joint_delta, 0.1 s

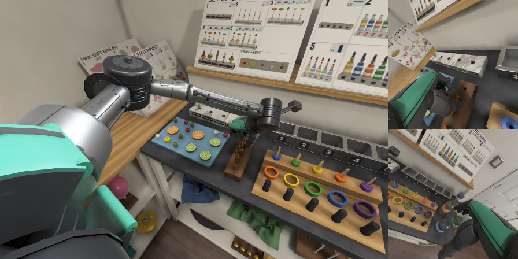R joints 71 56 -41 132 61 -103 58, 442 -177 282, 0 0 -100, 100 0 0, 96, tips 15 -12 123, 21 106 124, 4 106 125, -13 107 122, -28 104 102. L joints 97 43 -108 100 53 -90 126, 551 229 70, 7 -3 -100, -48 -88 -1, 9, tips 15 -30 125, 15 -64 125, 7 -43 74, -10 -40 66, -21 -39 59. Torso joints 237. Base. Head 41 35. Camera 125 57 516, 53 53 -66, 65 -76 -9

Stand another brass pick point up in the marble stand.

R498500499499499502500500 L487494494489490512507491t500493500i500505500m500500500r500500500l500500500 B500500500
